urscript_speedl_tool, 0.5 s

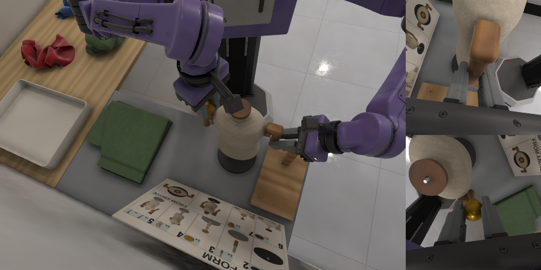R -41 432 243, 0 100 0, -69 0 -73, 27. L 125 559 207, -69 68 24, 34 1 94, 20. Base. Camera 1559, -11 92 38, 99 12 0

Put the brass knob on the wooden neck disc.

speedl(in_tool([0.053, -0.055, -0.035, -0.01, 0.01, -0.19]), a=5) # right
rq_move(253) # right
speedl(in_tool([0.000, 0.000, 0.000, 0.00, 0.00, 0.00]), a=5) # left
rq_move(255) # left
set_base([0.000, 0.000, 0.000])
